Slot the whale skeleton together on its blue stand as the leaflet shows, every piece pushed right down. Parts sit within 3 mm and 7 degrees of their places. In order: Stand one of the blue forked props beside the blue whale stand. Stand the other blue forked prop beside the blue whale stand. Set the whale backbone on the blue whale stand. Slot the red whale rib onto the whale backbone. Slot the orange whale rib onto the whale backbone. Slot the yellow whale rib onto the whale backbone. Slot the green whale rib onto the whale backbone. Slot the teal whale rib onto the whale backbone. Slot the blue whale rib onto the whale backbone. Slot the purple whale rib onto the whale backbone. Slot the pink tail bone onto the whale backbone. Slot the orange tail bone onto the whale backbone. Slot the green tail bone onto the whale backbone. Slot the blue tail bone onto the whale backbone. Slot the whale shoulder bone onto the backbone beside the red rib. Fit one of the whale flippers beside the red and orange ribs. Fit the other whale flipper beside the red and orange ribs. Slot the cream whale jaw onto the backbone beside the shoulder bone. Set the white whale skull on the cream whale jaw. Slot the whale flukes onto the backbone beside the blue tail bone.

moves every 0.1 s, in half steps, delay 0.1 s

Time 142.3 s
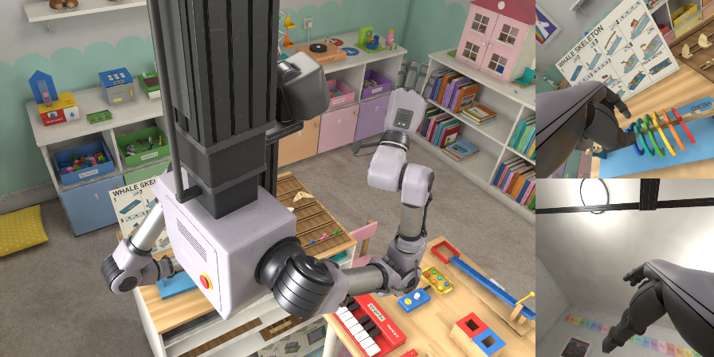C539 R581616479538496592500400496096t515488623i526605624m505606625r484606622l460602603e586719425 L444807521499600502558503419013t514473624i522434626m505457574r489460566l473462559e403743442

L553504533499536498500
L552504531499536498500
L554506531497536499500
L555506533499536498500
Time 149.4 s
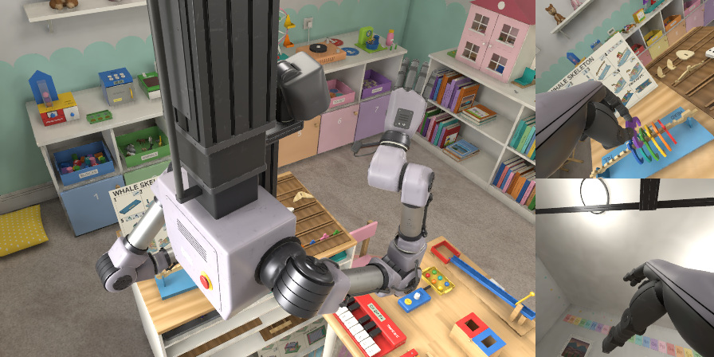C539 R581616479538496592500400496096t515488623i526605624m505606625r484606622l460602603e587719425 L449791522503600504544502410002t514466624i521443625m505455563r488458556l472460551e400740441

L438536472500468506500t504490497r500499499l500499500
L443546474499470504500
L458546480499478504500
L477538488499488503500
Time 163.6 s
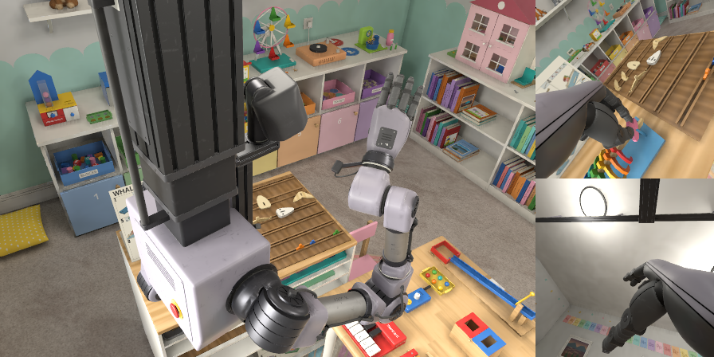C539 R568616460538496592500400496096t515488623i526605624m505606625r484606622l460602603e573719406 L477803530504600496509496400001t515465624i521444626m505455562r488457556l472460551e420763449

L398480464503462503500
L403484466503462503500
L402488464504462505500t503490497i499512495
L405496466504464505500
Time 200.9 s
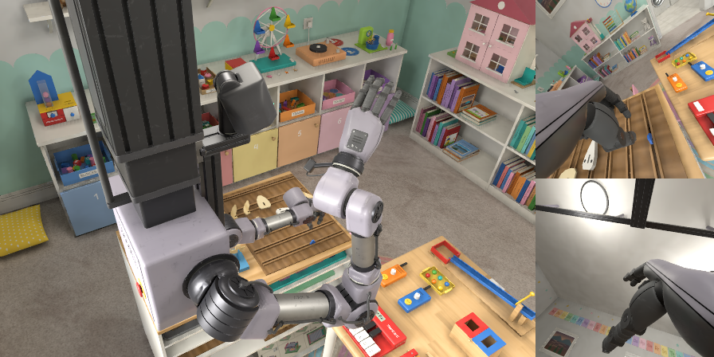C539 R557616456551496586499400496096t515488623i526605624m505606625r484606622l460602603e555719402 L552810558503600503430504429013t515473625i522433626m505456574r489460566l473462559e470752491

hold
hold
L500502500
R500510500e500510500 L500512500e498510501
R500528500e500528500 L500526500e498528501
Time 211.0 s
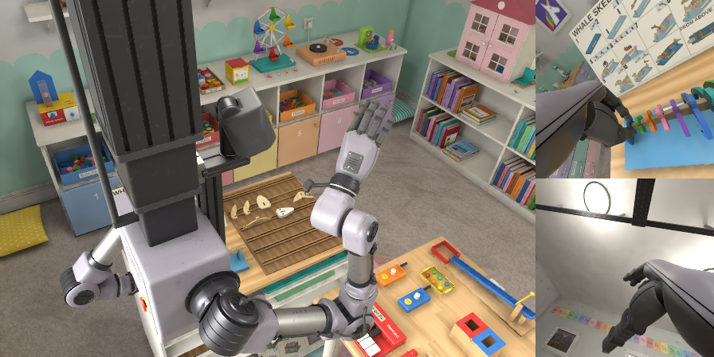C539 R557629456551496586499400496096t515488623i526605624m505606625r484606622l460602603e555733402 L416818507497600502568504426003t515466625i521443626m505455563r488457556l472459551e374751436

Li500499500
Lt501505500i501494500m500500501
Lt501509499i501490499m500501505r500502505l500502504
Lt501510499i501489499m500502507r500501505l500501504
Lt500506500i501495500m500502508r500501505l500501504
Lt499500500i500500501m500500506r500501505l500501504
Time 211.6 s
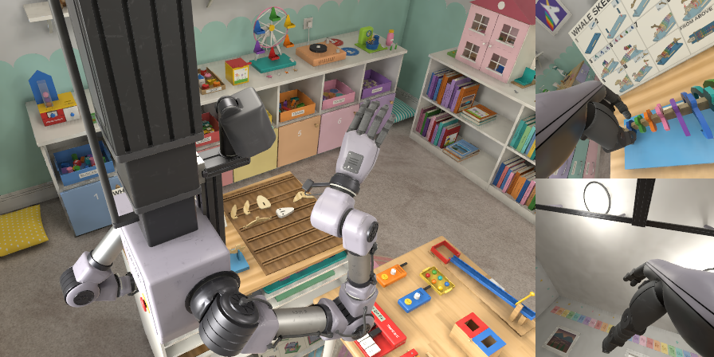C539 R557629456551496586499400496096t515488623i526605624m505606625r484606622l460602603e555733402 L416819507497600502568504426014t516474624i522434625m505456567r488458559l473461554e374751436

Lt500497500m500499504r500501505l500501504
Lt500497500i500502500r500501504l500501503
Ll500501502
L500492500m500500501
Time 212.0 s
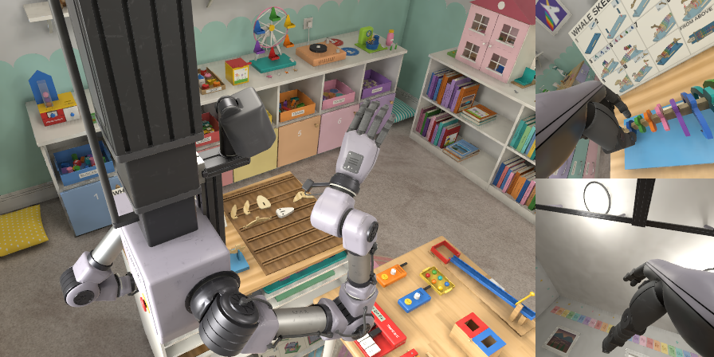C539 R557629456551496586499400496096t515488623i526605624m505606625r484606622l460602603e555733402 L416819507497600502568504426014t515474624i522433626m505456573r489459565l473462559e374751436

L500478500
L509466508500504500500
L522460522500512500500
L540466540498522501500
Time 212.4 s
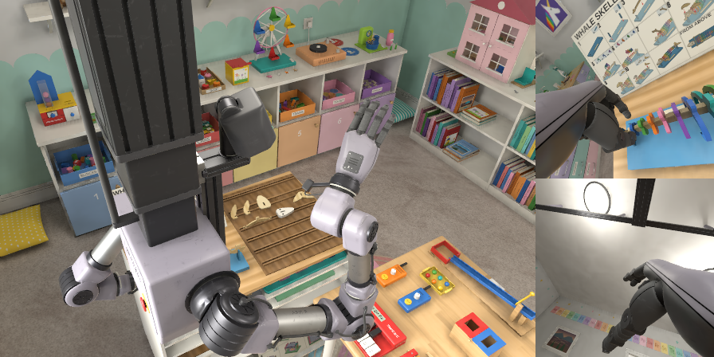C539 R557629456551496586499400496096t515488623i526605624m505606625r484606622l460602603e555733402 L416814508497600502567504426013t515474624i522434626m505456574r489460566l473463560e373750436

L556480556498530501500
L565490565499534498500
L568492568500536500500
L568494566498536501500
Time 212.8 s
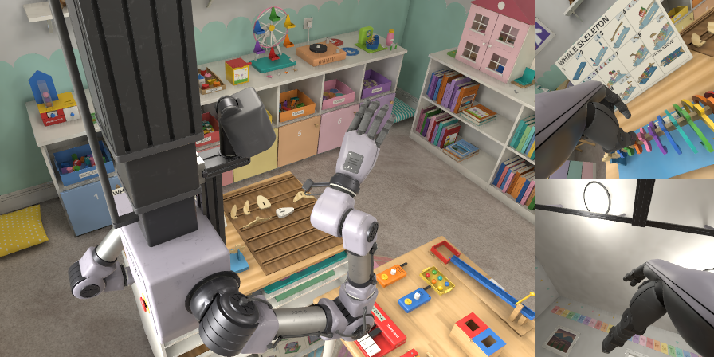C539 R557629456551496586499400496096t515488623i526605624m505606625r484606622l460602603e555733402 L428809519498600502550503413013t515474624i522434626m505456574r489460566l473463560e375757449

L567498564498536501500
L568500566500536500500
L567502564499534498500
L565506563499534498500
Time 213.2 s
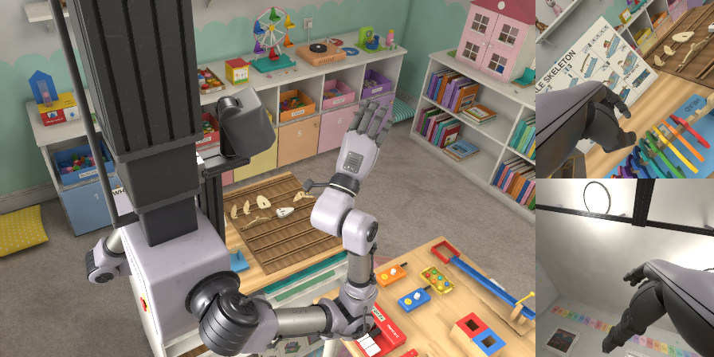C539 R557629456551496586499400496096t515488623i526605624m505606625r484606622l460602603e555733402 L443809533497600501524502403013t515474624i522434626m505456574r489460566l473463560e379763467

L565508565500536500500
L565508565502536499500
L565510563501536497500
L563514564499536498500
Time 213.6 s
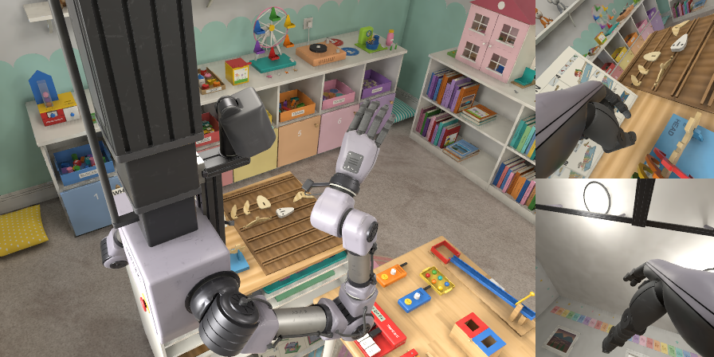C539 R557629456551496586499400496096t515488623i526605624m505606625r484606622l460602603e555733402 L457810547498600502498502400013t515474624i522434626m505456574r489460566l473463560e385766482

L560514563499536498500
L560514563501536497500
L558514561501534497500
L558516563501534497500
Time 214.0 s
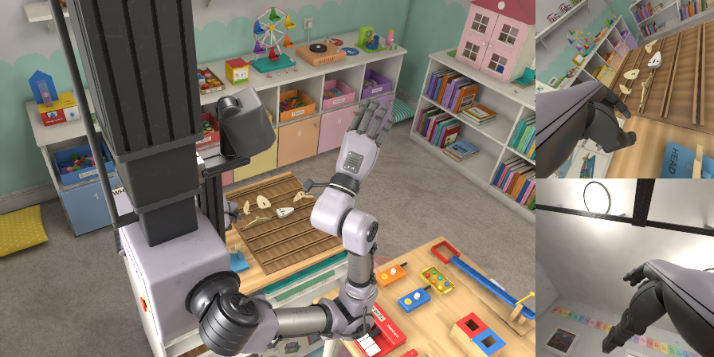C539 R557629456551496586499400496096t515488623i526605624m505606625r484606622l460602603e555733402 L471813561499600502471501404013t515474624i522434626m505456574r489460566l473463560e393767495

L558516563501536496500
L558516561501536496500
L556516562501536497500
L555514558501534497500
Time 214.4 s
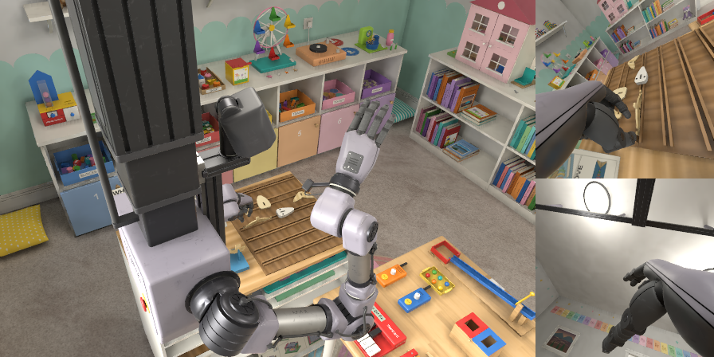C539 R557629456551496586499400496096t515488623i526605624m505606625r484606622l460602603e555733402 L484817575501600502446502416013t515474624i522434626m505456574r489460566l473463560e404767505

L548514550501530496500
L533518536501522497500
L519524519501512497500
L508522504
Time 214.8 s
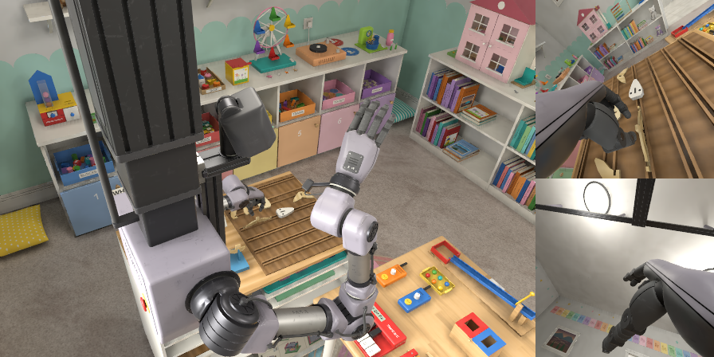C539 R557629456551496586499400496096t515488623i526605624m505606625r484606622l460602603e555733402 L494820587503600502429503430013t515474624i522434626m505456574r489460566l473463560e416766512

L502512499
L500502500500500500500
hold
hold
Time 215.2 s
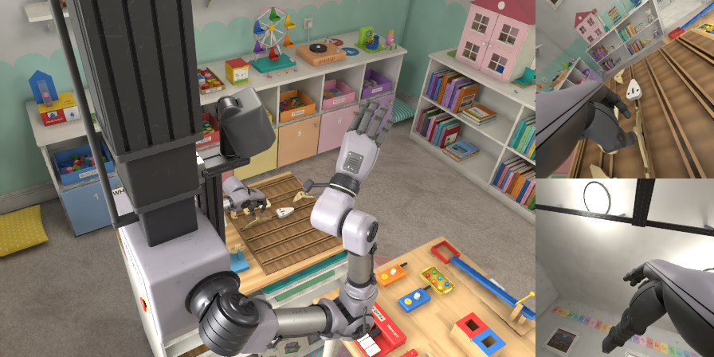C539 R557629456551496586499400496096t515488623i526605624m505606625r484606622l460602603e555733402 L495823587504600502428504431013t515474624i522434626m505456574r489460566l473463560e418767512

L496510499
L492518501501498502500
L494522500
L500524500500500500500
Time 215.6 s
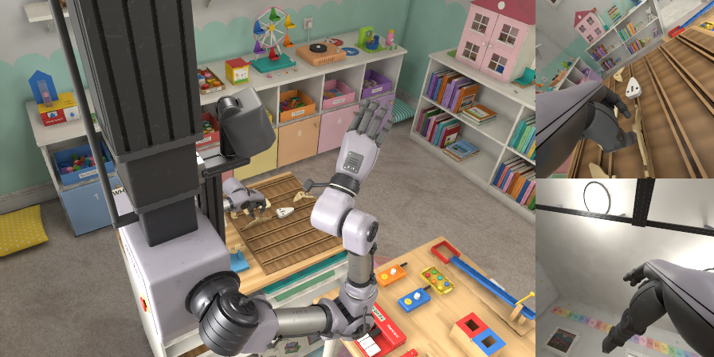C539 R557629456551496586499400496096t515488623i526605624m505606625r484606622l460602603e555733402 L494825587503600502428504431013t515474624i522434626m505456574r489460566l473463560e418767512

L502524499
L502520499
hold
hold
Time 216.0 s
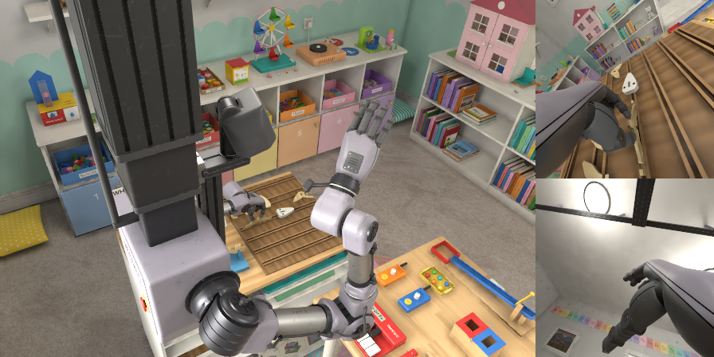C539 R557629456551496586499400496096t515488623i526605624m505606625r484606622l460602603e555733402 L494829587503600502428504431013t515474624i522434626m505456574r489460566l473463560e421768511

hold
hold
L500502500t500499500i500502500
Lt500496500i500506500
L500500500
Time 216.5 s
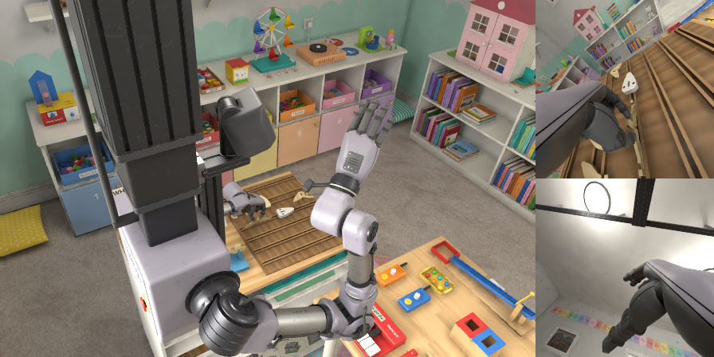C539 R557629456551496586499400496096t515488623i526605624m505606625r484606622l460602603e555733402 L494830587503600502428504431013t515473624i522434626m505456574r489460566l473463560e421768511

Lt500496500i500506500
Lt500496500i500506500
Li500506500
Lt499496500i499506499
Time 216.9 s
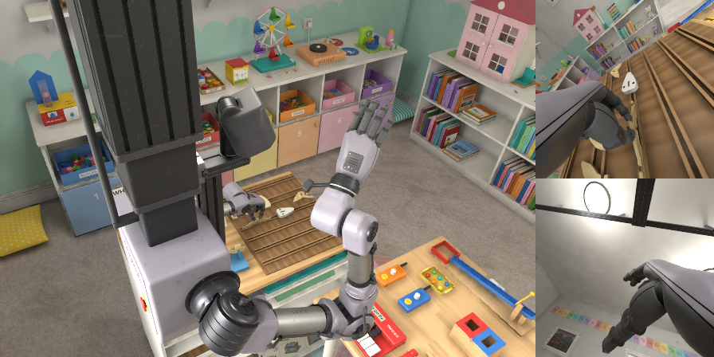C539 R557629456551496586499400496096t515488623i526605624m505606625r484606622l460602603e555733402 L494830587503600502428504431005t515469624i521441626m505456574r489460566l473463560e421768511

Lt500497499
Lt501492498i499508497m500500498r500500498l500500498
Lt502488496i499511495m500500497r500500497
L500498500m500500497l500500497
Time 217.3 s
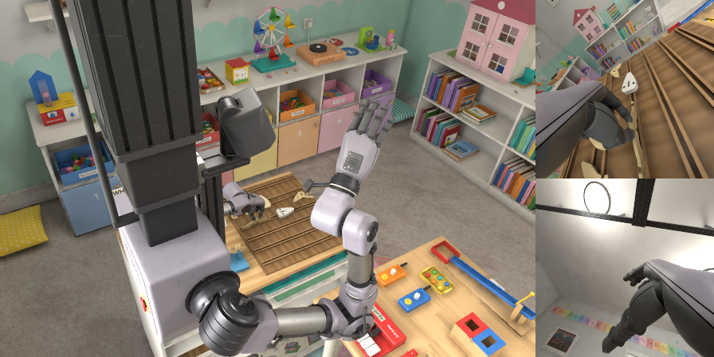C539 R557629456551496586499400496096t515488623i526605624m505606625r484606622l460602603e555733402 L494830587503600502428504431003t515468624i521444626m505456574r489460565l473463559e421768511

L500488500t502487496i499512495m500500497r500500497
L500472500t502488497m500500497r500500497l500500498
L499456498500498500500m500500497l500500498
L496446493498494501500m500500497r500500497l500500498
